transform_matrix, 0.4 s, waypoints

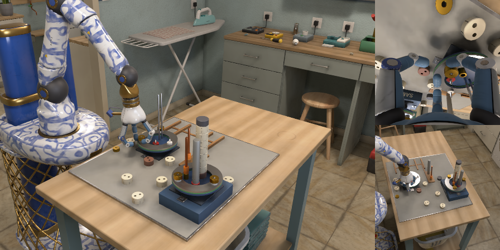R 399 94 890, 11 1 -99, 15 99 3, 35, tips 0 -26 133, 23 13 133, -22 12 133. Base. Camera 1228 -717 1538, -53 72 -45, 80 60 1
matrix: -0.982 0.149 0.114 0.399 0.152 0.988 0.015 0.094 -0.110 0.032 -0.993 0.890; gripper: 0.035; thumb: 0.000 -0.026 0.133; index: 0.023 0.013 0.133; middle: -0.022 0.012 0.133
base: 0.000 0.000 0.000

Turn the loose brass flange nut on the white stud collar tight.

matrix: -0.982 0.148 0.115 0.393 0.151 0.988 0.014 0.124 -0.112 0.031 -0.993 0.891; gripper: 0.036; index: 0.022 0.013 0.133; middle: -0.023 0.013 0.132
